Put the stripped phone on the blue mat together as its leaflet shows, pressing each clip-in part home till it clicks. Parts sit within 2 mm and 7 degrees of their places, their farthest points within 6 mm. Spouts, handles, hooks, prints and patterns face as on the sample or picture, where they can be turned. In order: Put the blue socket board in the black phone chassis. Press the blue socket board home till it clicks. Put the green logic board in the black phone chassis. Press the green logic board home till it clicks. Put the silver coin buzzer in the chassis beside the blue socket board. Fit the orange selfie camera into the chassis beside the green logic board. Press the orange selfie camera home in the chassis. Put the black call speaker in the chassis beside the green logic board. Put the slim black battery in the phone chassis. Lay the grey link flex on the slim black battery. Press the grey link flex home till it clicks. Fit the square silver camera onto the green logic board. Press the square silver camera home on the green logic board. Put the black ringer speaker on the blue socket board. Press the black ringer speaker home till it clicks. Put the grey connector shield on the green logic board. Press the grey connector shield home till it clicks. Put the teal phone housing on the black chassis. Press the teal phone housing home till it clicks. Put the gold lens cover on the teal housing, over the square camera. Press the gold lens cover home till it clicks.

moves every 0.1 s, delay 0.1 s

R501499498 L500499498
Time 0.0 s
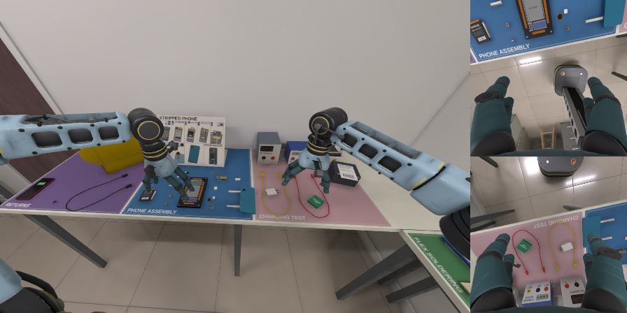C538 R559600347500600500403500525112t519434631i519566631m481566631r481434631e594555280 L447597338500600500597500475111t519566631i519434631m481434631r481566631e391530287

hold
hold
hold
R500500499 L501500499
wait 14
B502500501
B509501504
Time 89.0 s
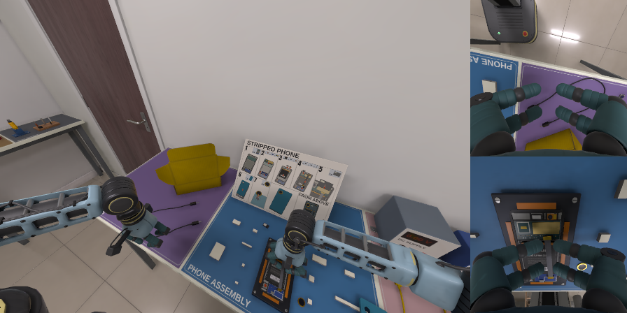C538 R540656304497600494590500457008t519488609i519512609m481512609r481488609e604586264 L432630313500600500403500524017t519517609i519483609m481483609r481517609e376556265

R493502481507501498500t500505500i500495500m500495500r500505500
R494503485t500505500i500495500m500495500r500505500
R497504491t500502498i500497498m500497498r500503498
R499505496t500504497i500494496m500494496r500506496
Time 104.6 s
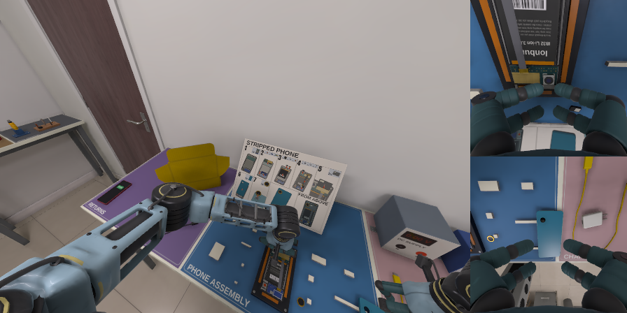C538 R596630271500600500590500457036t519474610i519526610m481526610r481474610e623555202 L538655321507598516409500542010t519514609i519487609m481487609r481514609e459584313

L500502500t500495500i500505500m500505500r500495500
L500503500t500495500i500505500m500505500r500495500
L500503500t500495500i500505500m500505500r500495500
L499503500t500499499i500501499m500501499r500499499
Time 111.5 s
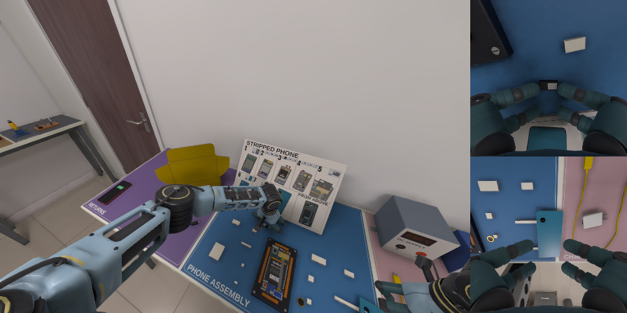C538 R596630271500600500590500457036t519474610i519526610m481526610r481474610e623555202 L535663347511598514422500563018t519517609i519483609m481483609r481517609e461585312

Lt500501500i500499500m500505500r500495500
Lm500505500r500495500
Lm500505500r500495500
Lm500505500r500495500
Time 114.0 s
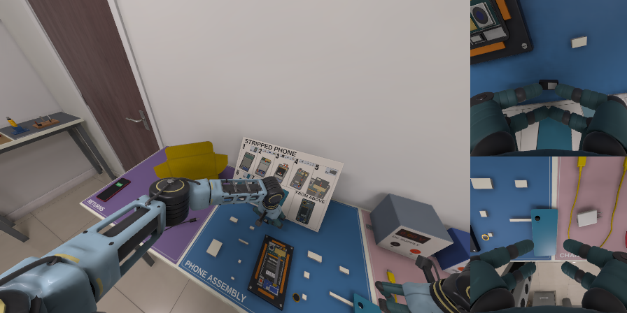C538 R597629270500600500590500457036t519474610i519526610m481526610r481474610e626555197 L536655346512598513422501563014t519515608i519485608m481493608r481507608e463581310

B474456501
B480465501
B488479501
hold
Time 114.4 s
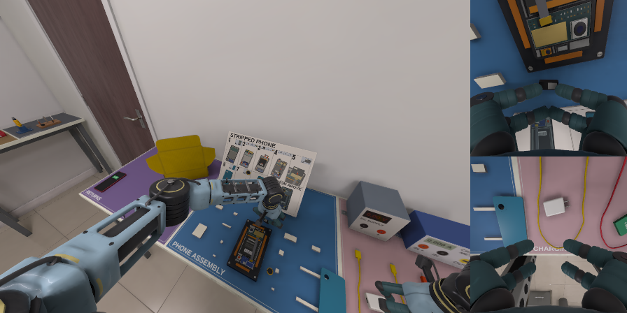C537 R595630272499600501590501456036t519474610i519526610m481526610r481474610e621556204 L534654348511598514422500563014t519515608i519485608m481493608r481506608e457581316

hold
hold
hold
hold
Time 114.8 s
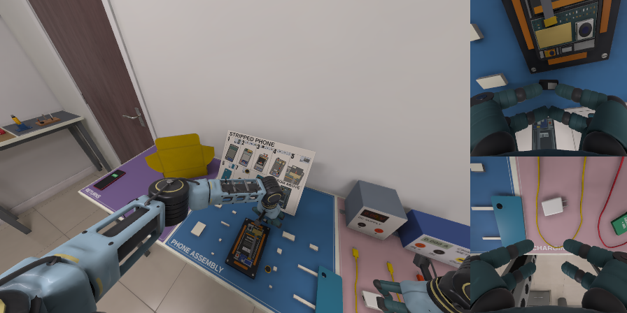C538 R596630271500600500590500457036t519474610i519526610m481526610r481474610e624555201 L535655347512598513422501563014t519515608i519485608m481493608r481507608e460581313

hold
hold
hold
hold
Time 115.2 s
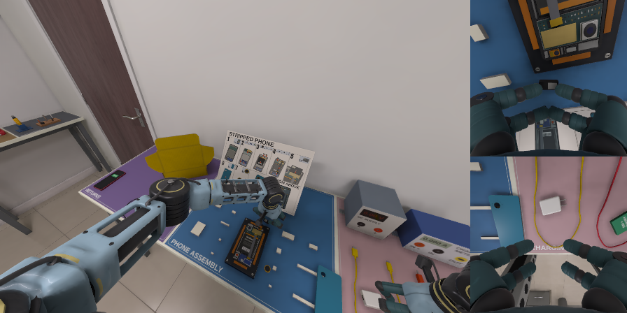C538 R596630271500600500590500456036t519474610i519526610m481526610r481474610e622555202 L535655347511598514422500563014t519515608i519485608m481493608r481507608e458581314

hold
hold
L499492498
L496486495500499500500
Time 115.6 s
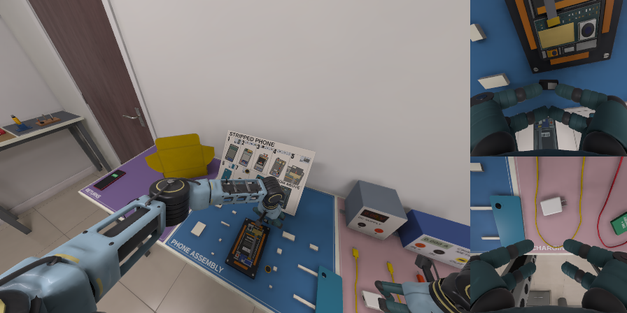C538 R596630271500600500590500457036t519474610i519526610m481526610r481474610e623555201 L535655347511598514422500563014t519515608i519485608m481493608r481507608e459581314

L488481484500497500500
L479481469500494500500
L468485450500491500500
L459491435500489500500
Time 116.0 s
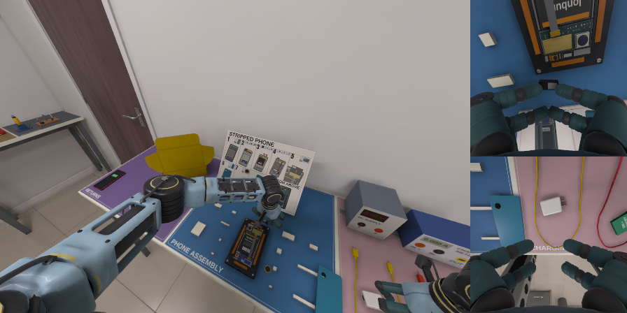C538 R596630271500600500590500457036t519474610i519526610m481526610r481474610e622555201 L531650342511598514420500560014t519515608i519485608m481493608r481507608e451579316

L453497426499487500500i500502500e453502501
L453501426499487501500t500498499i500503499m500503498r500497498
L460509437499489501500
L470517453499491501500
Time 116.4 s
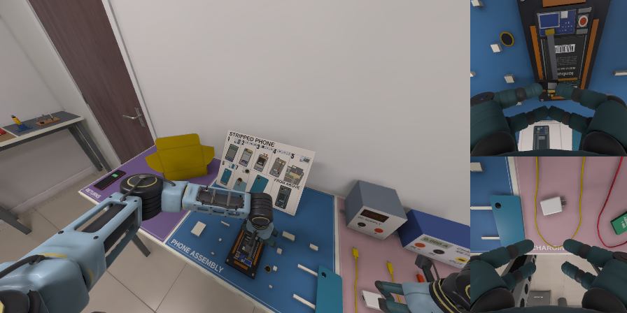C538 R596630271500600500590500456036t519474610i519526610m481526610r481474610e623555202 L519648321509598516413500549014t519515608i519485609m481494608r481506608e437580316

L481521470i500504498m500503498r500497498
L490520484i500503498
L495515493t500499500i500502499m500502499r500498499
hold
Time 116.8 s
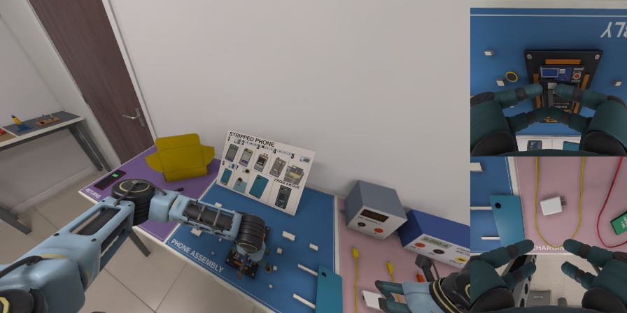C538 R596630271500600500590500456036t519474610i519526610m481526610r481474610e623555202 L513654312508598516410500544014t519515608i519485609m481494608r481506608e435584315

hold
hold
hold
L498502499
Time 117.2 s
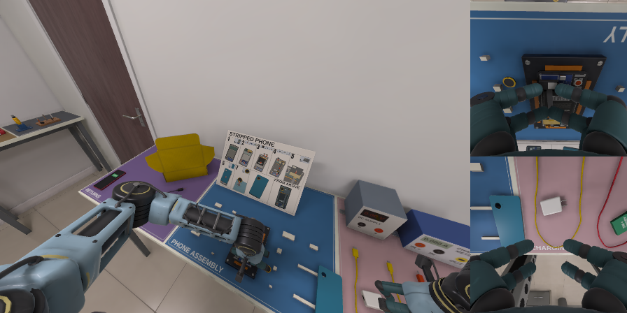C538 R596630271500600500590500457036t519474610i519526610m481526610r481474610e623555202 L513656312507598516410500544014t519515609i519485609m481494609r481506609e435584314

L498504499
L498506500500499500500
L498505500
L498504500
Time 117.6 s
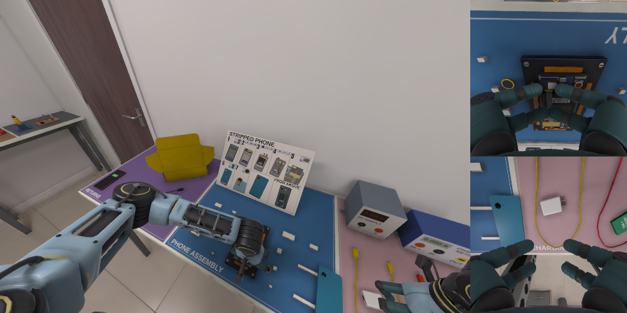C538 R596630271500600500590500457036t519474610i519526610m481526610r481474610e623555202 L512657312507598516410500543014t519515609i519485609m481494609r481506609e435585314

L499503499
hold
hold
hold
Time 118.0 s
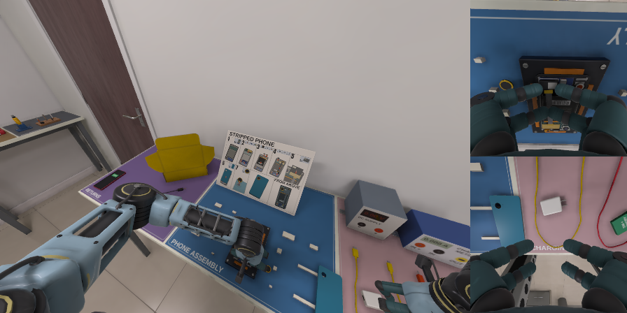C538 R596630271500600500590500457036t519474610i519526610m481526610r481474610e623555202 L512658312507598516410500543014t519515609i519485609m481493609r481507609e435585314

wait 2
Li500501500m500501500r500499500
L499499500t500500501i500500501m500501500r500501500
L499497500t500502500i500498500m500498500r500502500
L499495500t500505500i500495500m500496500r500504500
L499493499m500490500r500509500
L499491499t500501500i500499500m500490500r500510500
L499492499
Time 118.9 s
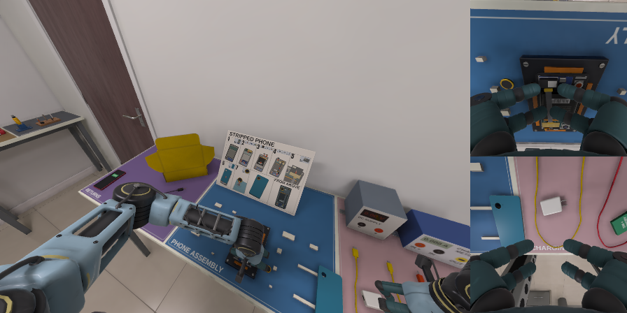C538 R596630271500600500590500457036t519474610i519526610m481526610r481474610e623555202 L512657312507598516410500543022t519520609i519481609m481487609r481513609e435584314

Li500501500m500496500
hold
hold
hold
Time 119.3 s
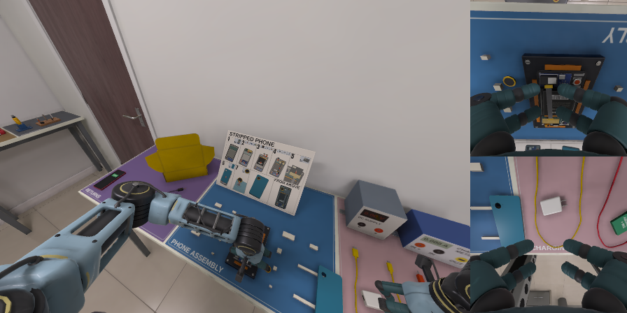C538 R596630271500600500590500456036t519474610i519526610m481526610r481474610e623555202 L512655312507598516410500543020t519518609i519482609m481482609r481518609e435584314

L499501500t500495500i500505500m500505500r500495500
L499502501499500499500
Lt500495500i500505500m500505500r500495500
L499502501t500495500i500505500m500505500r500495500
L499503500t500495500i500505500m500505500r500495500
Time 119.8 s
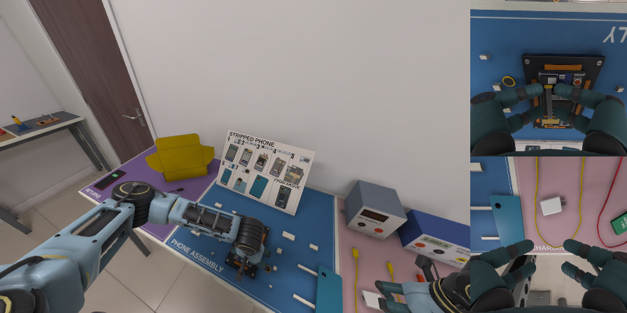C538 R596630271500600500590500457036t519474610i519526610m481526610r481474610e623555202 L512656312508599515410501543010t519513609i519487609m481487609r481513609e434584314

L499503500t500495500i500505500m500505500r500495500
L499503499t500495500i500505500m500505500r500495500
L499503499t500495500i500505500m500505500r500495500
L499505499t500499500i500501500m500501500r500499500
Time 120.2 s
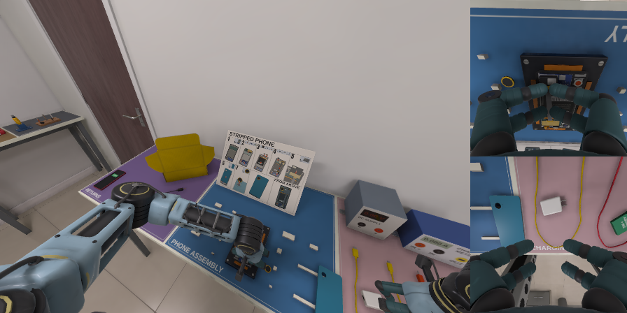C538 R596630271500600500590500457036t519474610i519526610m481526610r481474610e623555202 L513657312508599515410501543000t519507609i519492609m481492609r481508609e434585314

L499507499t500498499i500503498m500503498r500497498
L499510499m500503498r500497498
L499513499t500497499i500504498m500505497r500495497
L498518500t500496498i500507496m500508495r500493495
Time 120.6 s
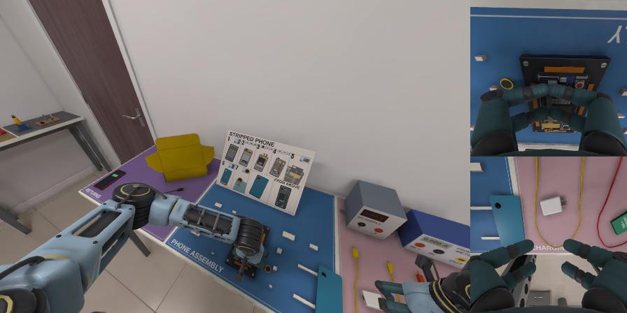C538 R596630271500600500590500457036t519474610i519526610m481526610r481474610e623555202 L513658312508599515410501543000t518505607i519494607m481494609r481506609e435585314

L498522500t500495498i500509496m500509493r500491493
L498521500501500500500
L498518500i500508498
L499500501500500500500
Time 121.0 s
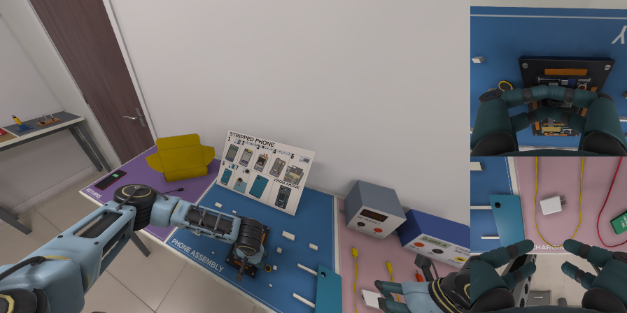C537 R597630272500600500590500456036t519474610i519526610m481526610r481474610e623556203 L513660313508599514410501543000t518504603i519494603m481495608r481506608e435586315

L499500501
hold
hold
hold
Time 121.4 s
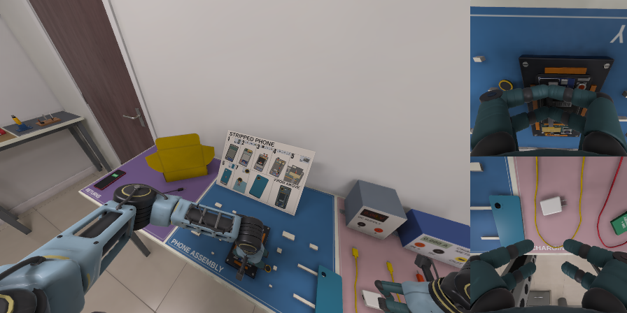C538 R596630271500600500590500457036t519474610i519526610m481526610r481474610e623556202 L513659313507599513410501543000t518504606i519494606m481495608r481506608e435586314

hold
L499502500t500497498
L499501500i500507496
L499500500t500498498i500506496m500507493r500493493
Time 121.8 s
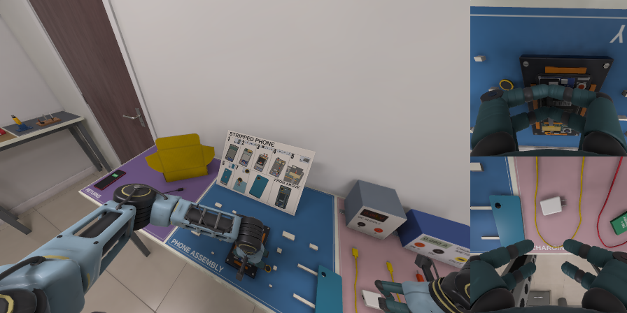C538 R596630271500600500590500457036t519474610i519526610m481526610r481474610e623556202 L513659313508599513410501543000t518505606i519494606m481495608r481506608e435586314

L499499500
Lm500507494r500493494
L498496499t500496498i500507496
L497492499502500500500
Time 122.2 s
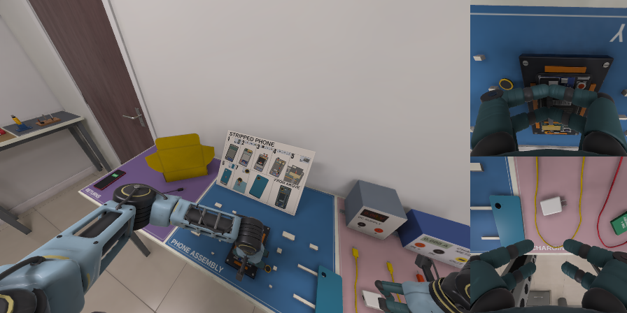C538 R596630271500600500590500457036t519474610i519526610m481526610r481474610e623555202 L513658312508599514410501543000t518505607i519494606m481495608r481506608e435586314

L497490499r500492495
L497489499502500500500
Lt500495497i500508495m500508494
Lr500492494
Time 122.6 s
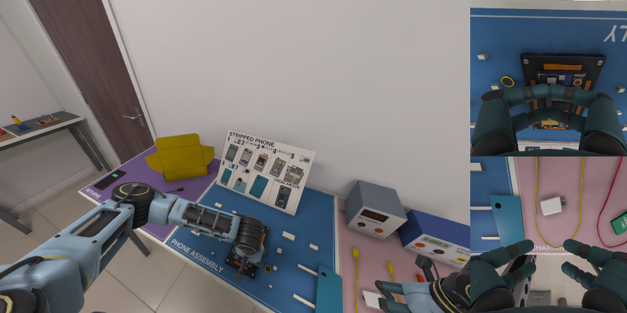C538 R596630271500600500590500457036t519474610i519526610m481526610r481474610e623555202 L512655312508598516410500543000t518505607i519494607m481495608r481506608e434584314

L499498500
hold
Lt500498499i500504498m500504497r500496497
Lt500500501i500500501m500500499r500500499
R499500499 L499499499t500501501i500499500
R501500499500503500500 L498494499t500504500i500497500m500497500r500503500
R504501499500507500500 L496487499t500510500i500491500m500490501r500509501
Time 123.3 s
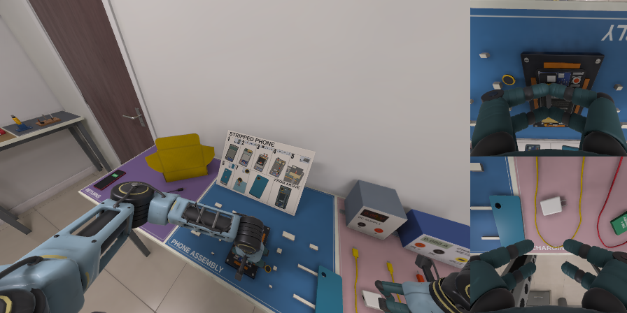C538 R596630271500600500590500457036t519474610i519526610m481526610r481474610e623555202 L512655313508598516410500543000t519506609i519493609m481494608r481507608e434584314

R513502499499519500500 L483472500499500500500t500513500i500487500m500486501r500514501
R523504498499531501500 L468456500498500500500t500511501i500488501m500488501
R533506497498544501500 L446445500497500501500t500506500i500493500
R539508497498552501500 L427441500496500502500m500497500r500503500
